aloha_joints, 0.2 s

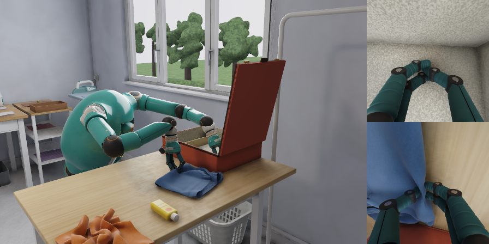R joints 83 65 -45 112 -108 100 84, 518 -227 28, 15 -7 -99, -90 40 -17, 3, tips 0 -21 144, 12 0 145, -12 -1 145. L joints 105 29 -64 61 -117 60 -67, 723 -42 20, 47 -30 -83, -54 -84 -1, 0, tips 0 -2 141, 12 -3 144, -12 10 136. Torso joints 358. Base. Camera 951 -1545 624, -28 93 -25, 96 28 -1
[1.824, 0.506, -1.113, 1.056, -2.036, 1.043, -1.175, 0.00, 0.000, -0.002, 0.141, 0.012, -0.003, 0.144, -0.012, 0.010, 0.136, 1.447, 1.143, -0.787, 1.958, -1.881, 1.739, 1.474, 0.02, 0.000, -0.021, 0.144, 0.012, 0.000, 0.145, -0.012, -0.001, 0.145, 0.358, 0.000, 0.000, 0.000]

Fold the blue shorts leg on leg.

[1.801, 0.485, -1.134, 1.028, -2.047, 1.031, -1.181, 0.00, 0.000, -0.020, 0.129, 0.012, 0.012, 0.136, -0.012, 0.015, 0.137, 1.444, 1.146, -0.785, 1.970, -1.876, 1.742, 1.483, 0.00, 0.000, 0.005, 0.132, 0.012, -0.017, 0.135, -0.012, -0.018, 0.135, 0.357, 0.000, 0.000, 0.000]
